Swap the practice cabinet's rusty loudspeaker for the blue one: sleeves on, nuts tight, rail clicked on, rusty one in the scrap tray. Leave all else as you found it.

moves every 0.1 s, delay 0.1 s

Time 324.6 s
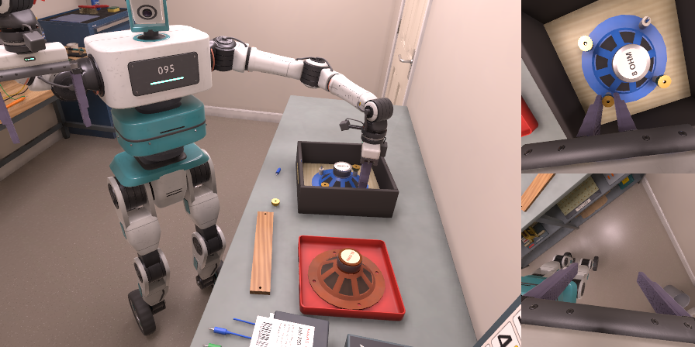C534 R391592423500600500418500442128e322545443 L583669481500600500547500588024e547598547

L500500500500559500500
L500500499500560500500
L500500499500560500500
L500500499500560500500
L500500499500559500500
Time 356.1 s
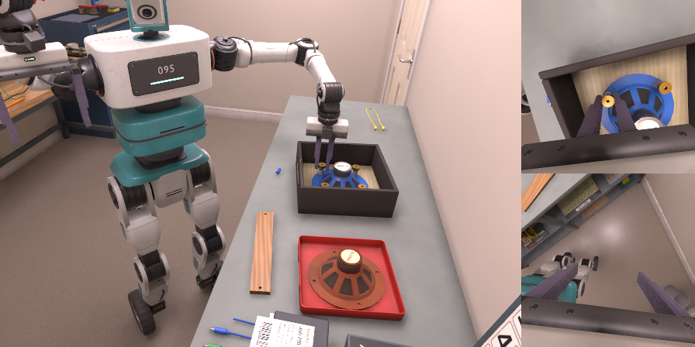C534 R391592423500600500418500442128e322545443 L556669512500600500593500464024e543592585

L500500500500559500500
L501500500500560500500
L501500500500560500500
L501500500500560500500e501496500
L501500500500560500500
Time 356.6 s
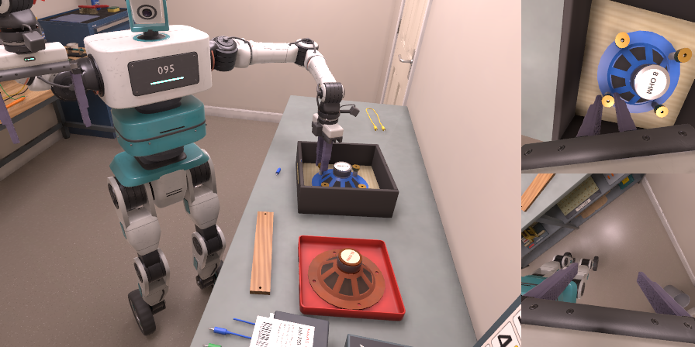C534 R391592423500600500418500442128e322545443 L556669512500600500509500400024e543591585

L501500500500559500500
L501500500500557500500
L501500500500546500500
L501500500500532499510
hold
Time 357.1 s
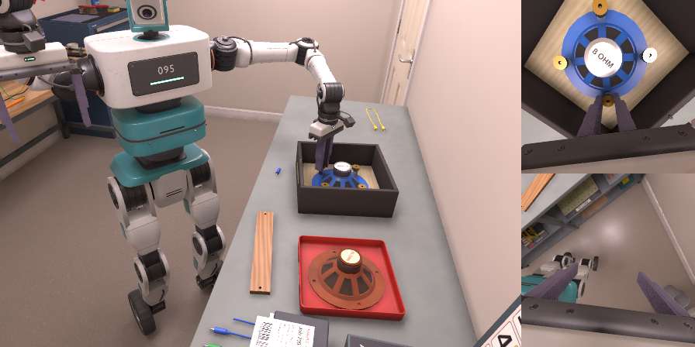C534 R391592423500600500418500442128e322545443 L556669512500600501422500437024e543591585

L501500500500497500500
L501500500500472500500
L500500500500451500500
L499500500500442500500
L499500500500441500500
